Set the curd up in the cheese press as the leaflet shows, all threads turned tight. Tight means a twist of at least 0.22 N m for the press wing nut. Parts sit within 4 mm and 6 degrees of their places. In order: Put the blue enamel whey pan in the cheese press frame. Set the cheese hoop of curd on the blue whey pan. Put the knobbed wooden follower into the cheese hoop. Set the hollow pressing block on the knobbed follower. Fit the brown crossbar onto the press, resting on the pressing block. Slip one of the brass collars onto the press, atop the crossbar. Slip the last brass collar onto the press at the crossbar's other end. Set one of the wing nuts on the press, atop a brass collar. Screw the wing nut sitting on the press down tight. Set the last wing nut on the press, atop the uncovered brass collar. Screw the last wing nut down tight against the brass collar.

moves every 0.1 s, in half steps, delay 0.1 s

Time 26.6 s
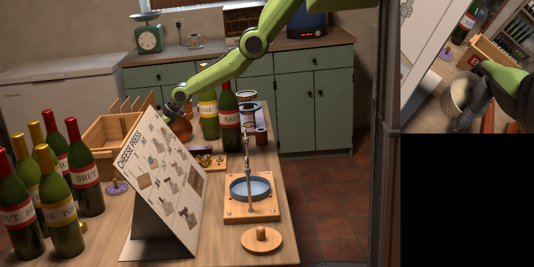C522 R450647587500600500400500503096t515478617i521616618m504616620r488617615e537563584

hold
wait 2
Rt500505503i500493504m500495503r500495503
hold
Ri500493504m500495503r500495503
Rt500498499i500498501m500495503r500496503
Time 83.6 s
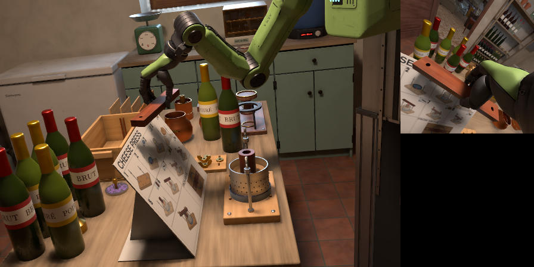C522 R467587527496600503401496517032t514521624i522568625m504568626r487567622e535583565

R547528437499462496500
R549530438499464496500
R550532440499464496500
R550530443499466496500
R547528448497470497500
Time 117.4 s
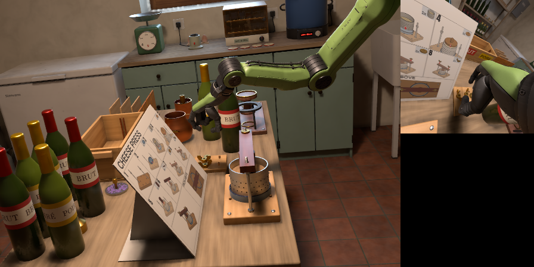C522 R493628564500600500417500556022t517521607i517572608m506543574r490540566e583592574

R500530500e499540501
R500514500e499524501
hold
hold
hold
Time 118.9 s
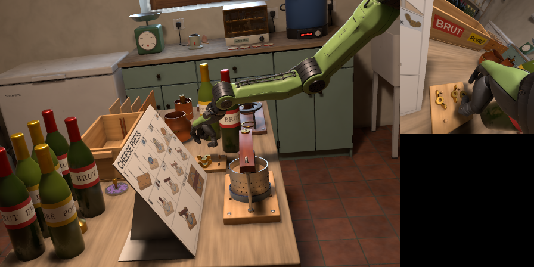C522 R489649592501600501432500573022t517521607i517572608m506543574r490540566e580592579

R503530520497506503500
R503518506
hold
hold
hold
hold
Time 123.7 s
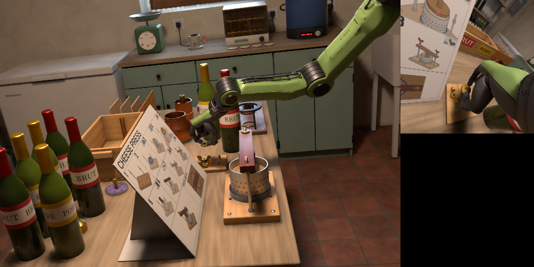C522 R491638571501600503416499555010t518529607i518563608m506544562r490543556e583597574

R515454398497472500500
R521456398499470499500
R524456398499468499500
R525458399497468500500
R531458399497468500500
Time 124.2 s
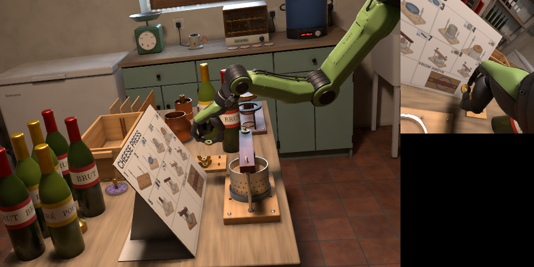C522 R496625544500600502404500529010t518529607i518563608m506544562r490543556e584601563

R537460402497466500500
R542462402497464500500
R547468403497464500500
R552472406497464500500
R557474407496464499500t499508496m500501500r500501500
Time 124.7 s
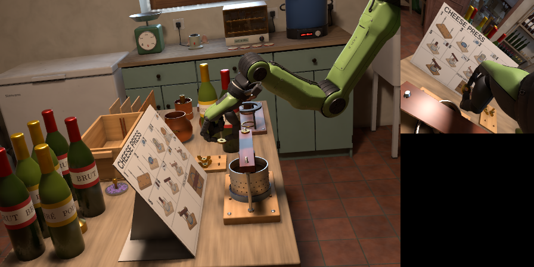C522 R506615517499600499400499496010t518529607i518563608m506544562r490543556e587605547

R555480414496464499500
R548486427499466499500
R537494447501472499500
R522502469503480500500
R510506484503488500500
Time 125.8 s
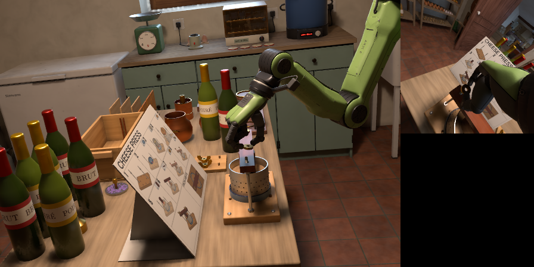C522 R519612497500600500407500463010t517529607i518563608m506545562r490543556e593607533

R493510502497506497500
R492516503497508497500
R493518502497506497500
R494518500499504499500
R497516500
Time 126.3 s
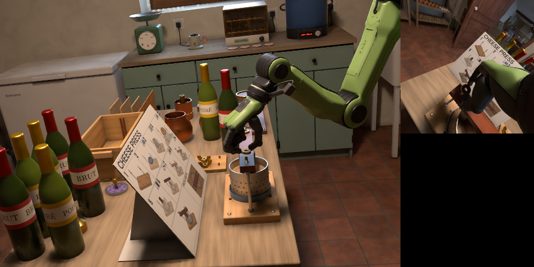C522 R517616498502600498405501469010t517529607i518563608m506545562r490543556e594607534

R500510500
hold
hold
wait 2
R503504500
R503508500501500499500
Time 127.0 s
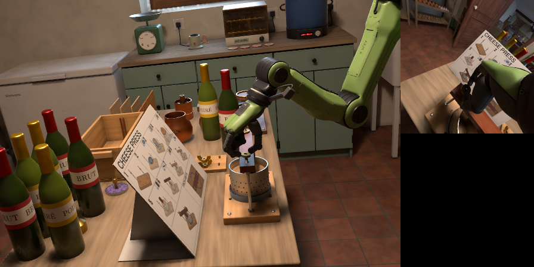C522 R518618498502600498405501469010t517529607i518563608m506545562r490543556e594608535

R500510500
R500510500
R500506500
hold
hold
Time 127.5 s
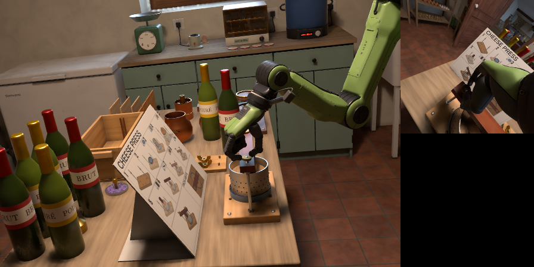C522 R517619498503600498405502469010t517529607i518563608m506545562r490543556e595608535

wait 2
R500504500t499506496i502493497
R500508500499500501500t498504497i501495498
R500510500t499503498i501496499
R499510499t499502498i500497498m500499501r500499501
Rt500501499m500499502r500499502
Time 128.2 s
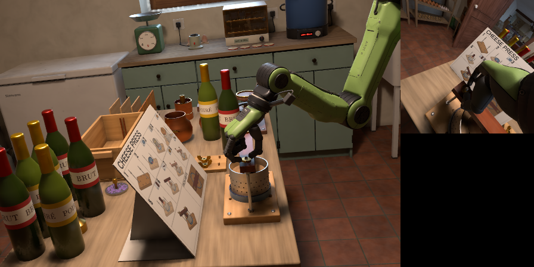C522 R517621498502600498405501469010t516529606i518564608m506545563r490543556e596609536

Rt500500499i500498499m500499503r500499502
Rm500499504r500499503
R500502500r500499503
Ri500499500r500499502
Ri500499500m500500499r500500499
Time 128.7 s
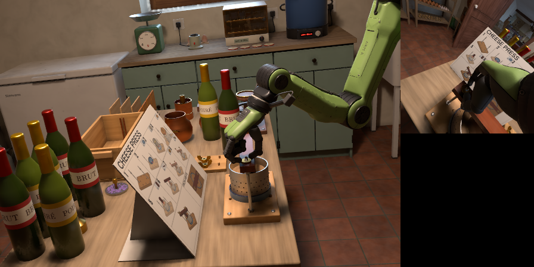C522 R517621498502600497405501469010t516529606i518563607m506544567r490541559e596609536

Rt500499500i500501500m500501498r500501498
Rt500498500i500503500
Rt499496500i499504500m500500499
Rt499495500i499505500
Rt500495500i499506500m500499504r500499503
Rm500500506r500499505
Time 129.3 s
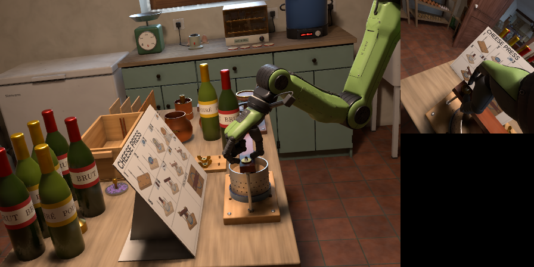C522 R517622498502600498405501469018t515523606i517569607m506544566r490542559e596609536

Ri500503500m500500506r500499505
Rm500500505r500499504
Ri500501500r500499503
Rm500500502
R500496500
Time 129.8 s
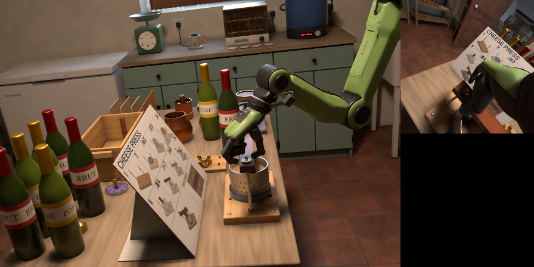C522 R517622498502600498405501469021t516522606i517573608m506543574r490540565e596609536

R500482500
R500468500
R500460500
R500462500500500500500
R500478500
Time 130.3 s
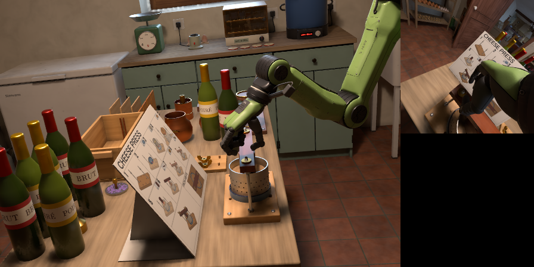C522 R517614498502600498405501469021t516522606i517573608m506544574r490540566e593607534

R500492500
hold
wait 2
Rt501498504i500503506m500500504
Rt502489514i501514515m499502521
Rt502478517i503525516m498523542
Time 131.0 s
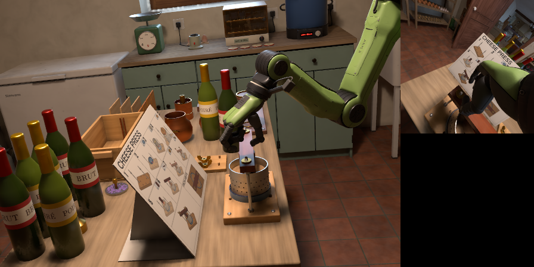C522 R517613498502600498405501469027t517518612i517578616m506543581r490540566e592607534

Rt500471512i505526509m500555544
Rt500477504i506517502m501553528
Rt497488499m502536508
Rm501517500
hold
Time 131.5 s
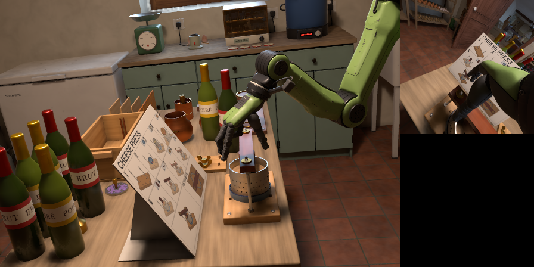C522 R517613498502600498405501469096t516489623i523604625m506600626r490540566e592607534

hold
hold
hold
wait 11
R486494520501508501500t500512502i501493501m500493500
R471488544504514501500t500517502i501489501m500488500
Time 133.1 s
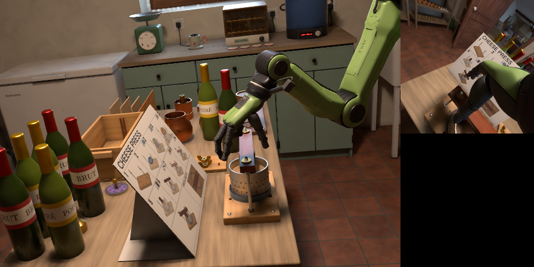C522 R516612499501600498404501471096t515491624i523601626m506605626r490540566e591606535

R457486567507522501500t500515501i500491500m500489500
R450490583508526500500t500510500m500489500
R449498590508530500500t500509500i500494499m500488500
R452508593508530500500t500506500i500491500m500488500
R458514595510530498500i500490500m500495500
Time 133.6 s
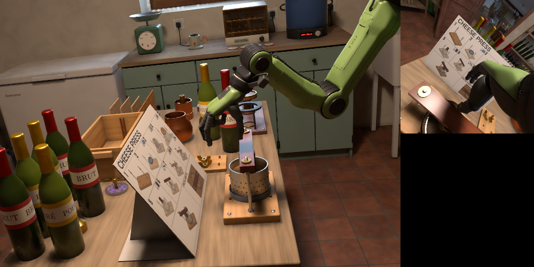C522 R503612524502600506400503498058t515511625i524585626m506583626r490540566e582602549

R462520597508530497500t500502500i500497500m500497500
R465526597508530497500t500498500i500502500m500499500
R468530597508530497500t500500499i500501500m500498500r500500499
R470532597507530498500t500501500i500498500m500499500r500500501
R473532597507528498500t500501500i500500499r500500499
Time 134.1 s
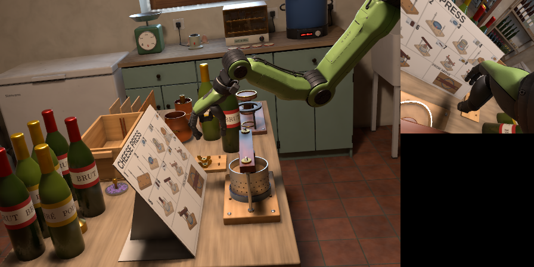C522 R494620550508599511404505527055t515512625i524583626m506581626r490540566e578597564

R475534598507528498500t500501500i500499500r500500501
R472536595504528501500i500499500
R466542590501526504500i500498500
R460548581497524506500
R454556567493520510500
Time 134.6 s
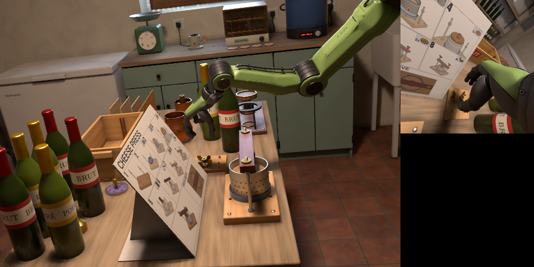C522 R486630573510599510412504548054t515512624i524581625m506581626r490540566e575591572

R451562553490514513500
R461562537490510513500
R472556526492508511500
R485546513492506509500
R493536504494504506500
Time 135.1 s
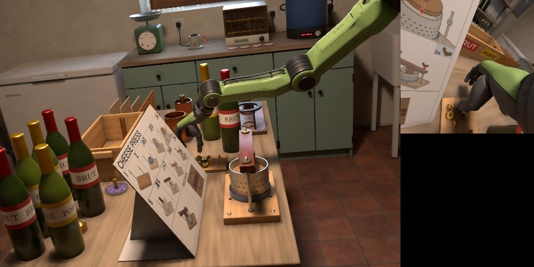C522 R477646582501600501418500557054t515512624i524581625m506581626r490540566e570587570

R497518500497502503500
R500504500
hold
hold
hold
R500510500500498500500
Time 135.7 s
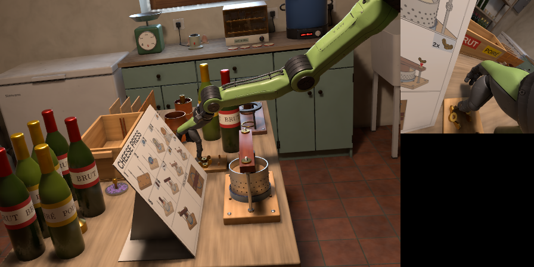C522 R476648582500600500418500558054t515512624i524581625m506581626r490540566e570587570

R499522501500496500500
R499524499500494500500
R500522497500494500500
R500514494500496500500
R500506492500496500500
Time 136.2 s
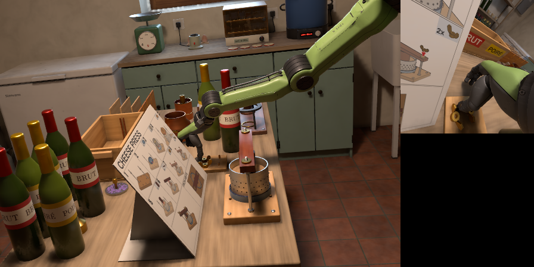C522 R476654582500600500416500555054t515512624i524581625m506581626r490540566e569587568

R501504490
R504506490500498500500
R508508494
R516508498
R518508501500504500500
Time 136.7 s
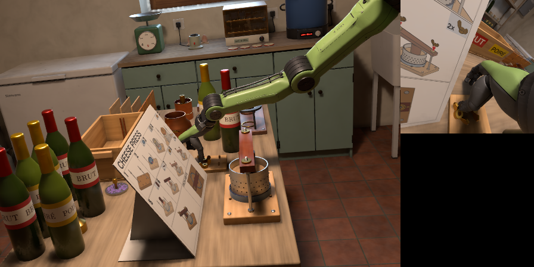C522 R477655580500600500415500553052t515514624i524581625m506581626r490540566e571589568

R520508500t499496500
R513510493501498499500
R507508484501496499500t498493501
R498494487t499495500
R496482496t500498500
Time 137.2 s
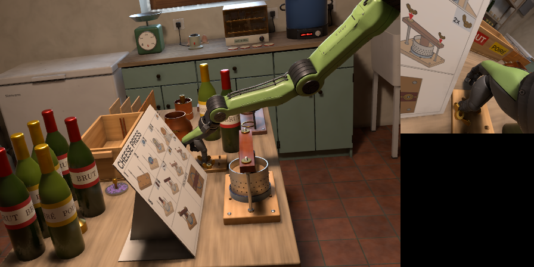C522 R479656578500600500415500553055t515512625i524581625m506581626r490540566e573591568

R497470503501504501500t500501500
R503466503500508500500
R524476495500508500500
R545490488500508500500
R559496485500506500500
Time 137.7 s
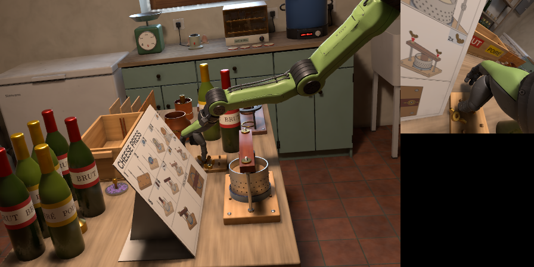C522 R482649577500600500418500557054t515512625i524581625m506581626r490540566e578594572

R558494484500506500500
R535498490
R511500494
hold
R499502499
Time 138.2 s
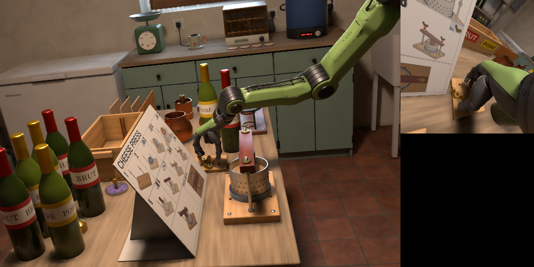C522 R492648574500600500420500560054t515512625i524581625m506581626r490540566e585598576

hold
hold
hold
Rt500508500i500492500m500491500
Rt500512500i500488500m500488500
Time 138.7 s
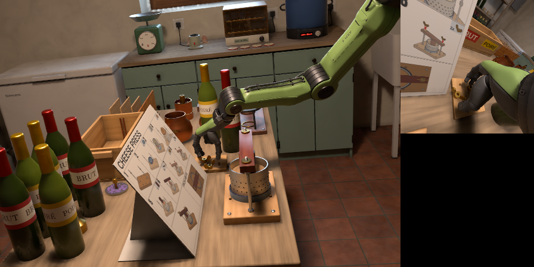C522 R492649575500600500420500559051t515513625i524580625m506579626r490540566e585598576

Rt500507500i500493500m500496500
Ri500499499m500499499r500500499
Rt500502500i500498500m500497500r500500499
Rt500501500i500498500m500497500
Rr500500499
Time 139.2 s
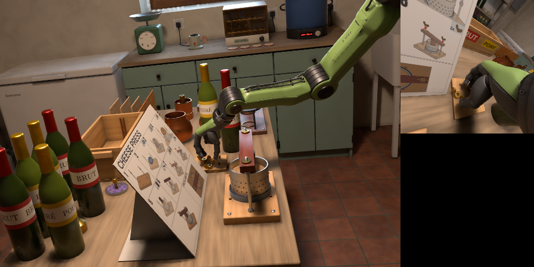C522 R492649574500600500420500559033t515522625i524570625m506570626r490540565e585598576

Rt500502500m500499500r500500501
Rt500503499m500498499r500500499
Rt500501500m500499500r500500501
R500498500t500501500i500499500
hold
R499504496500498500500
R498512487500492500500
R498520484500490500500
R498530493500492500500
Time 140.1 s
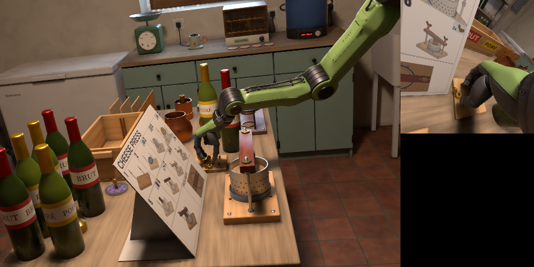C522 R492651573500600500417500556030t515524624i524569625m506569625r490540566e585599575

R500530497500492500500
R500524500500494500500
R500516500
hold
hold
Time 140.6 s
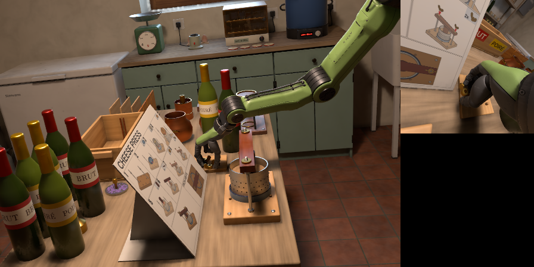C522 R491657572500600500415500552030t515524624i524569625m506569625r490540566e585599573

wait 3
Rt500505500i500496500m500495500
hold
Rt500505500i500495500m500494500
Rt500505500i500495500m500494500
Rt500504500i500495500m500495500
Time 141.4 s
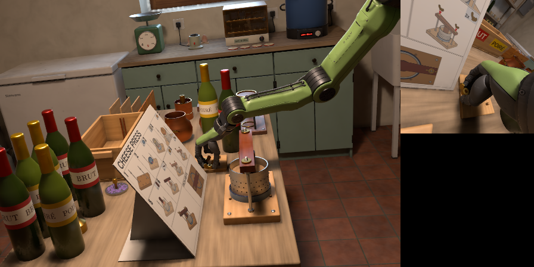C522 R491656572500600500415500552019t515529625i524565625m506563626r490540566e585599574

Rt500505500i500495500m500494500
Rt500505500i500495500m500494500
Rt500501500i500499500m500499500
Rt500508498i499498499m500497498r500500499
Rt501515495i499495498m500495496r500500497
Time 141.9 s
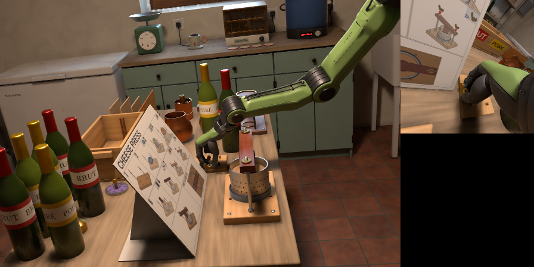C522 R491656572500600500415500552012t515532625i524560626m506559626r490540566e585599574

Rt502519493i499492497m500492495
Rt501517494r500500497
Ri498490497m499490496r500500497
Rr500500497
Rr500500497
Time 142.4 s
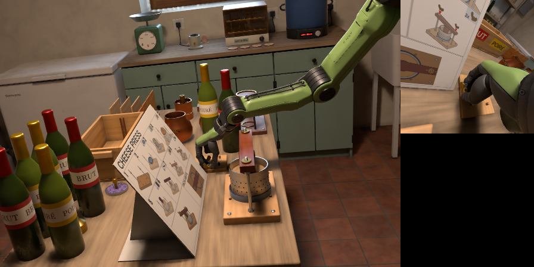C522 R491657572500600500415500552009t515535624i524560625m506558625r490540561e585599574

hold
Rt501517494r500501497
hold
hold
R500490500r500501499
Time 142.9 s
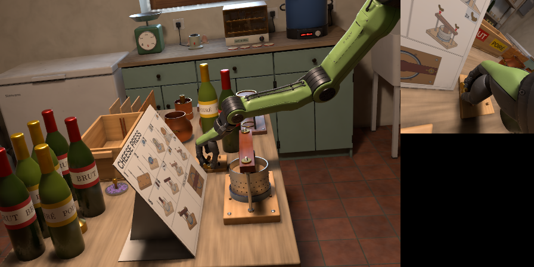C522 R491656572500600500415500552009t515535624i524560626m506558625r490541557e585599574

R500480500500502500500
R500468500500504500500
R504458496503504500500r499501499
R510442476504496499500
R516430452506488497500
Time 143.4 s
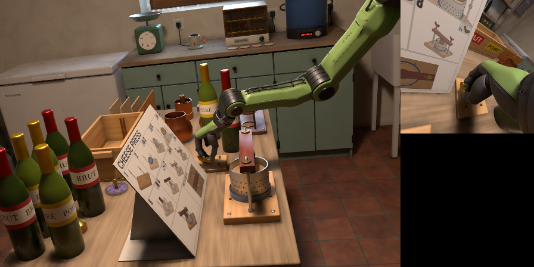C522 R492646570500600502415499553009t515535624i524560626m506558625r489543556e586599575

R519434426503480497500
R518444409499474499500
R518452404497472500500
R520454402497470500500
R521452401499470499500
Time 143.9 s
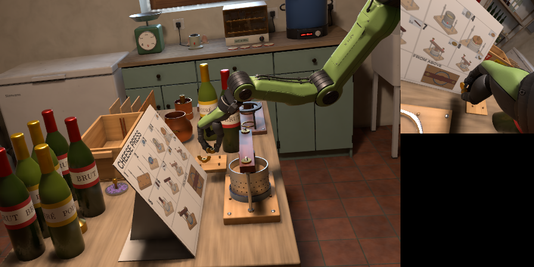C522 R497631547500600502405499532009t515535624i524560626m506558625r489543556e587602567

R523450402499468499500
R524448403497468500500
R524446403497468500500
R527444406497466503500
R533446409497466503500
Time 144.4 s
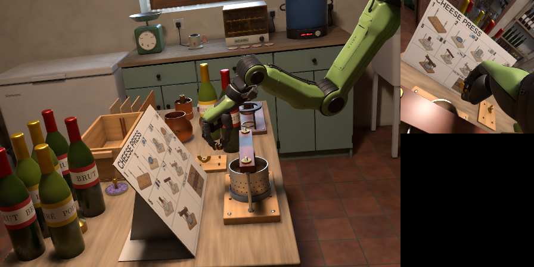C522 R503616522499600500400499501009t515535624i524560626m506558625r489543556e585604552

R544454409497466500500
R552462412497464500500
R553474420499466499500
R547486434500470497500
R533498457501478499500t500517494m500492496
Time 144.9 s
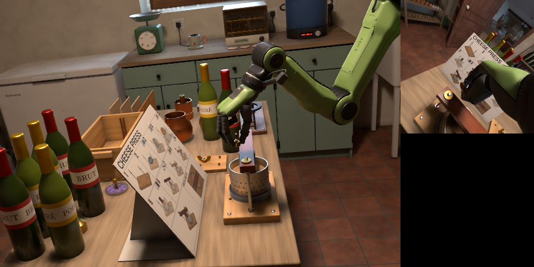C522 R516607500499600499405499470009t515535624i524560626m506558625r489543556e589605535

R519506477503486500500
R508506489501492499500
hold
hold
R500500500
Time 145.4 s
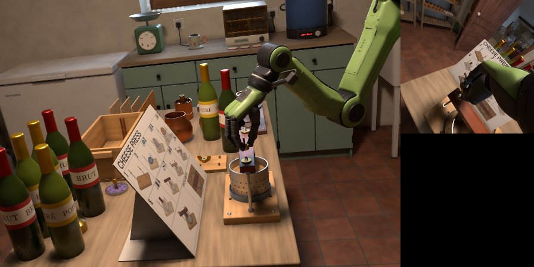C522 R518608497500600500407500463009t515535624i524559626m506558625r489543556e591606532

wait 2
R499510501
R499518501
R499518501
R499514501
R500510500
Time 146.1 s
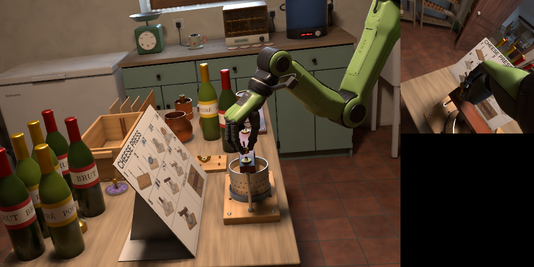C522 R518611497500600500407500463009t515535624i524559626m506558625r489543556e593607533

hold
hold
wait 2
R500502500
R500506500500502500500
R500510500
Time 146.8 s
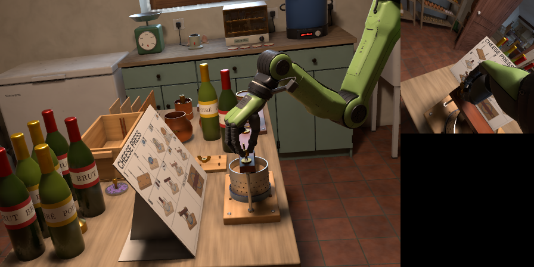C522 R518613497500600500407500464009t515535624i524559626m506558625r489543556e593607533

R500510500
R500506500500500500500
hold
hold
R500500500
R500504500499502499500
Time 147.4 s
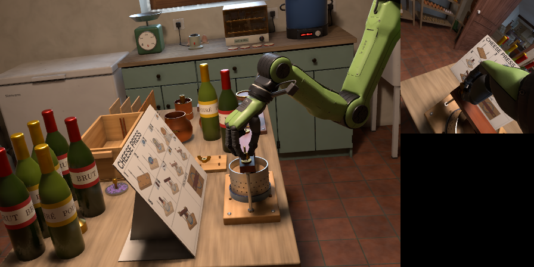C522 R518614497500600500407500464009t515534624i524559625m506558625r489543556e594607534

R499504501491514497500t501514495i498492497m500494498
R499504504486524495500t502515495i498491497
R499504504484526493500t502518494m500493497
R500502503487522493500
R500498503493514496500
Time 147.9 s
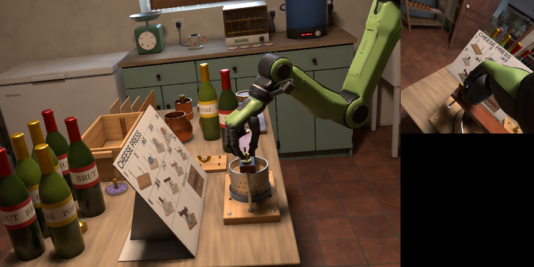C522 R518614497503599488402501481010t514534624i524559626m507558625r489543556e594608535

R500494500i498490496m499492497
hold
R500494500
hold
Rt504518494
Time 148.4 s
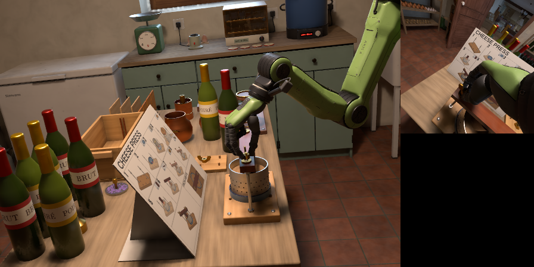C522 R518614497504599487401501483010t514534624i524559625m506558625r489543556e594608535

Rt503514496i499493498m500494498
R500496500t501505499i500498499m500498499
R500500500t500499500i500501500m500501500
Rt500498500i499502500m500502500
Rt500497500i499503500m500504500
Rt500497500i500504500m500505500
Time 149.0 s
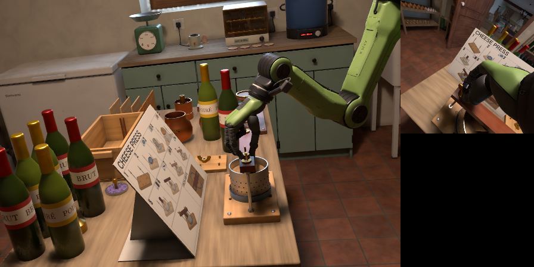C522 R518614497503599487401501483015t514531625i523562626m506560626r489543556e594608535

R501500499500500500500t500490500i500511500m500512500r500498504
R501500499504492501500t501483500i500518500m500519500r501499505
R501500499509486503500m500516500r501499505
R501498496510482504500i500509500r500499506
R501498496511480505500r500499505
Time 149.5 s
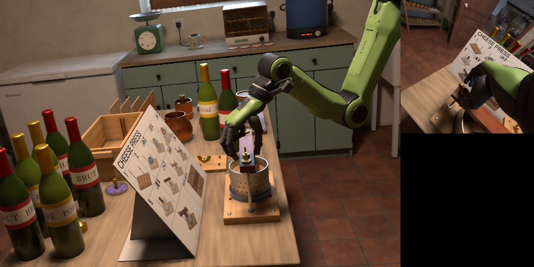C522 R518614497502600493403500474051t515514625i523580626m506580626r490541562e594608534

R500498497511482505500
R500496497510484504500
R501498499507490501500r500500501
R501500499503496500500
hold
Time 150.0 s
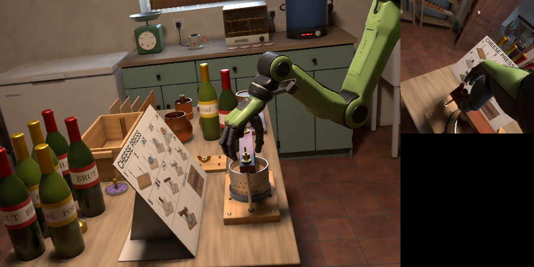C522 R518614497500600500407500463053t515513625i523581626m506581626r490540566e594607533

hold
hold
R493498487500496500500
R485496472500492500500
R481498459500488500500
R478500454500488500500
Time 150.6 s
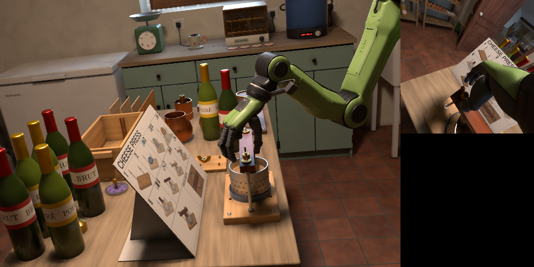C522 R516613493500600500409500459053t515513625i523581626m506581626r490540566e591605529

R467500465
R456500485499502501500
R453500511499512501500
R458500532500518500500
R475500548500518500500
